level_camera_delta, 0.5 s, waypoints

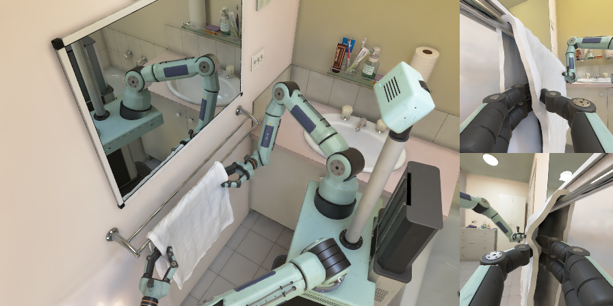R -39 1192 989, -67 -17 -72, -73 0 69, 0, tips 0 -9 177, 15 7 179, -15 8 179. L -262 1219 668, 19 -17 97, 98 0 -19, 0, tips 0 14 178, 15 -8 180, -15 -7 179. Camera 2164, -1 71 70, 100 1 0

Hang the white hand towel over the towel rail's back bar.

R516494490t500531482i500476487m500476487 L514496490t500466482i500523487m500523487
